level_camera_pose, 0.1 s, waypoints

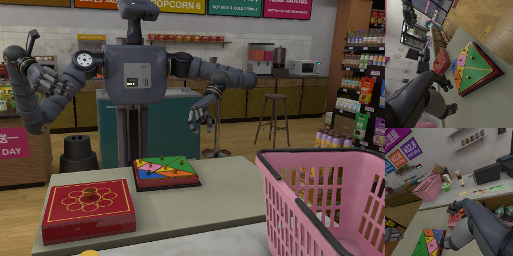R -401 138 1014, 84 50 21, 19 9 -98, 63, tips 15 8 124, 24 86 126, 6 86 125, -10 40 67, -21 39 59. L 44 308 1145, 16 91 -37, 91 1 42, 36, tips 15 -21 125, 24 -72 125, 6 -72 125, -10 -40 66, -21 -39 59. Base. Camera 482, 0 25 97, 100 -2 0
R400535504584550521519509402063t500500500i500500500m500500500r500500500l500500500 L511577536516591463591501542036t500500500i500500500m500500500r500500500l500500500 B500500500

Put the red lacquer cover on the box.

R400535504584550520518509402063 L516577539522591465583502556036i500499500r500500499
